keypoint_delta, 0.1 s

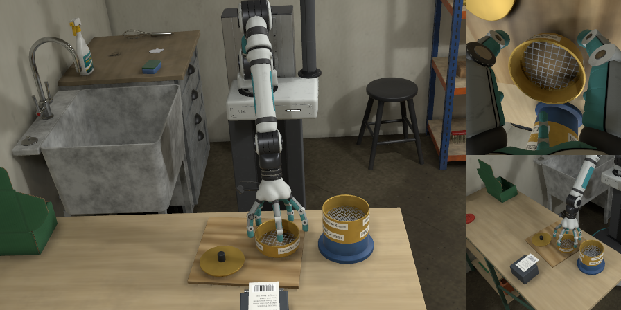R 25 1080 1407, 2 95 -30, 93 9 36, 148, tips 0 -82 146, 78 -25 147, 48 66 147, -48 66 147, -78 -25 147. Camera 1972, -5 51 86, 100 10 0

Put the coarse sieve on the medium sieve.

R500518501505500500497500497t500500501i500500500m499501500r500500500l500500500
